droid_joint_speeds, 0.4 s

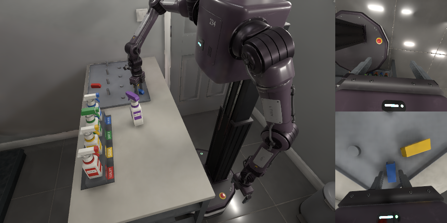R joints 75 71 -121 94 -45 -8 -26, 361 -411 879, 0 0 -100, -67 -74 0, 42. L joints -22 21 -58 35 8 -6 59, -59 280 569, -1 0 -100, 0 100 0, 110. Torso joints 903. Base. Camera 453 595 1625, -20 -70 -69, -96 28 0

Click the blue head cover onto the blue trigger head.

[-0.03, -0.04, -0.01, -0.04, 0.02, 0.01, 0.01, 1.00, 0.00, 0.00, 0.00, 0.01, 0.00, 0.00, 0.00, 0.00, 0.000, 0.000, 0.000, 0.000]
